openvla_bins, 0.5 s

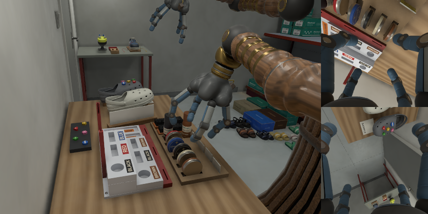R 29 -397 1191, -40 76 51, -67 -62 41, 195, tips 0 -110 179, 109 0 179, 0 109 179, -109 0 179. L 102 61 732, -37 84 40, 93 35 13, 107, tips 0 65 179, 61 0 179, 0 -61 179, -61 0 179. Camera 531, 3 -91 -40

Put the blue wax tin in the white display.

128 128 128 128 128 128 255 128 128 128 128 128 128 128 128 128 128 128 128 147 141 183 83 178 152 130 128 128 128 129 128 128 128 128 128 128 128 128
